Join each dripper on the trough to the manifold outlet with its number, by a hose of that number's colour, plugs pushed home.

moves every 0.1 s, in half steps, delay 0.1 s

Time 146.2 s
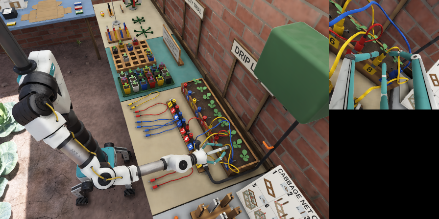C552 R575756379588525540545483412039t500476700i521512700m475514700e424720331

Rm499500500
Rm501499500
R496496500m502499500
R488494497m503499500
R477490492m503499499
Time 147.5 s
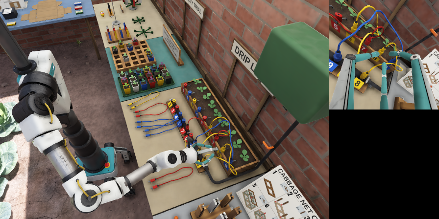C552 R551745368579552533545487412034t500476700i521512700m480512699e419693298

R395458453481508554500
R397464456481508554500
R397480460481506554500
R400498464483506554500
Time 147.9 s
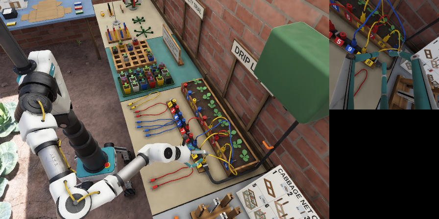C552 R537742361565572525544491411034t500476700i521512700m480512699e418674289

R402516466483506554500
R406528463483506554500
R408538463481506552500
R408542463481506552500e515482505
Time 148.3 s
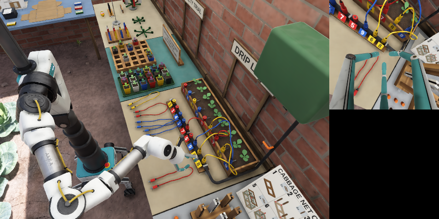C552 R522747354544589516543495410034t500476700i521512700m480512699e418669287

R408544463481508552500
R410544461483508552500
R412548461483508552500
R414552463483508552500
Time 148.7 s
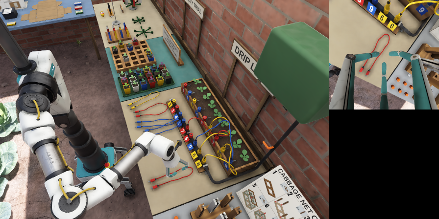C552 R506755347519598506540498409034t500476700i521512700m480512699e421667289

R416556462483508552500
R418560464481508550500
R424562466483506548500
R431564471484506542500
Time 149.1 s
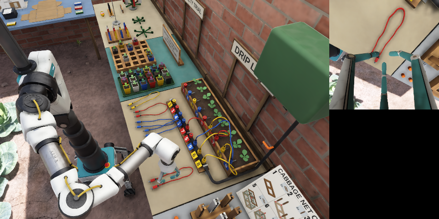C552 R492765341492600496537499407034t500476700i521512700m480512699e425670292

R445566477489504531500
R460564484
R475556493497502510500
R485542495
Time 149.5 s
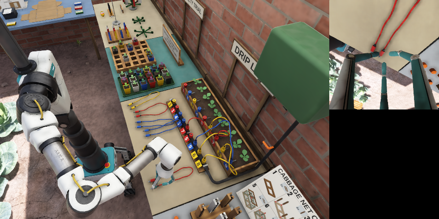C552 R484775337478597492535500406034t500476700i521512700m480512699e427674295

R494524501
hold
hold
hold
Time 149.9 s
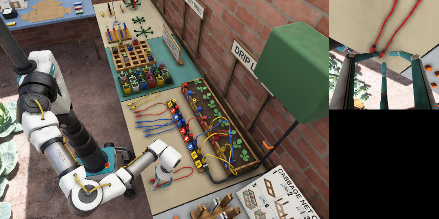C552 R484778337477597492535500406034t500476700i521512700m480512699e427675296

hold
R496504500
R494512501
R492524501498498500500
R490534501
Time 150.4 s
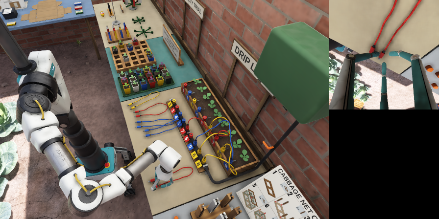C552 R483780337477597492535500406034t500476700i521512700m480512699e427676296

R490538499e505510508
R490536499
R492528499
R492518501
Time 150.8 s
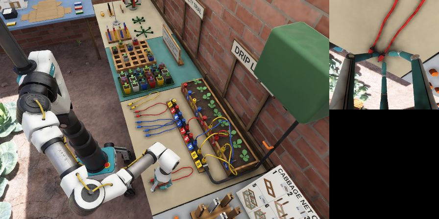C552 R482785336477597491536500407034t500476700i520512699m480512699e428677297

R492512501
Rt500503500i499499501m502499501
Rt500505500i498498502m503498501
Rt500505500i499498501m504498500
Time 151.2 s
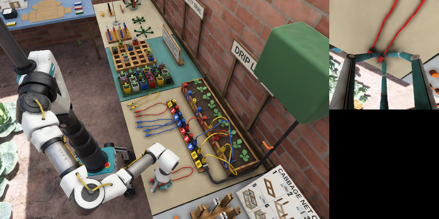C552 R483786336478597491536499407028t500479700i516511698m481511700e428678297

Rt500505500i499498502m505497500
Rt500505500i499498502m505497500
Rt500505500m505497500
Rt500501500i500498502m501499500
